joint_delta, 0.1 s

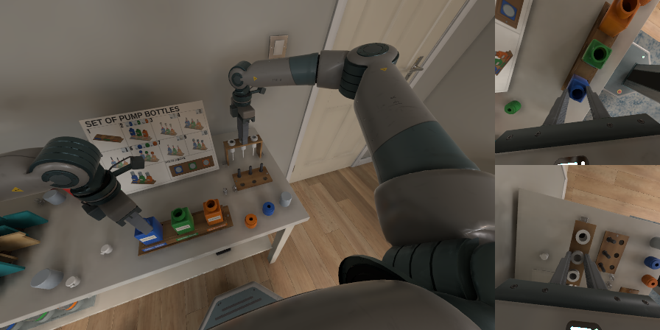R joints 103 31 -108 85 -79 79 -43, 704 -194 924, 0 0 -100, -100 -8 0, 32. L joints 88 48 -86 138 -90 92 -143, 435 197 916, 0 -1 -100, -81 -59 0, 43. Torso joints 657. Base. Camera 154 -25 1383, 64 -22 -74, -32 -95 1

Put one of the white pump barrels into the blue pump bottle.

R514502505505505511503495 L524505518499538511510500 B500500500
